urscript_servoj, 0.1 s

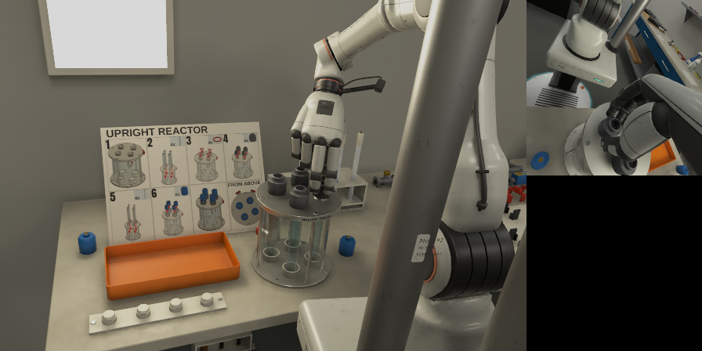R joints -6 14 102 -25 120 164, 436 84 230, 0 0 -100, -93 37 0, 38, tips 21 37 177, 34 97 178, 8 97 178, -14 60 79, -31 60 72. Torso joints 494. Base. Camera -405 374 642, 89 -16 -42, -15 -99 7
servoj([-0.1063, 0.2482, 1.7813, -0.4299, 2.0959, 2.8636])
rq_move(184)
set_thumb([0.021, 0.037, 0.177])
set_index([0.034, 0.097, 0.178])
set_middle([0.008, 0.097, 0.178])
set_ring([-0.014, 0.060, 0.079])
set_little([-0.031, 0.060, 0.072])
set_torso([0.494])
set_base([0.000, 0.000, 0.0000])

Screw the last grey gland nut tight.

servoj([-0.1438, 0.2490, 1.7514, -0.5417, 2.1803, 2.7236])
rq_move(169)
set_thumb([0.022, 0.033, 0.177])
set_index([0.034, 0.100, 0.178])
set_middle([0.009, 0.101, 0.178])
set_ring([-0.014, 0.059, 0.084])
set_little([-0.031, 0.058, 0.076])
set_base([0.000, 0.000, -0.0001])
